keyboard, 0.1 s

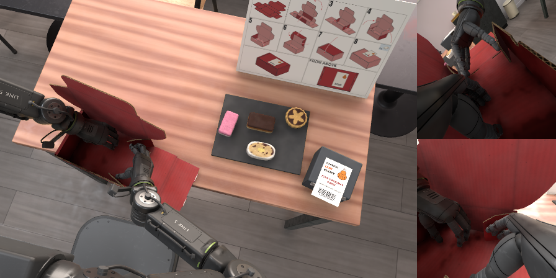R -243 969 236, -64 71 29, 39 -3 92, 81, tips 14 -9 103, 18 86 105, 3 90 105, -10 90 102, -24 87 86. L -323 997 295, 0 100 0, -97 0 25, 40, tips 13 -13 105, 18 -66 105, 3 -67 105, -10 -66 102, -23 -68 92. Base. Camera 1812, -1 95 30, 100 1 0

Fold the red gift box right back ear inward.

R> d17 r3 s9 i1 index 0 2 0 L> x15
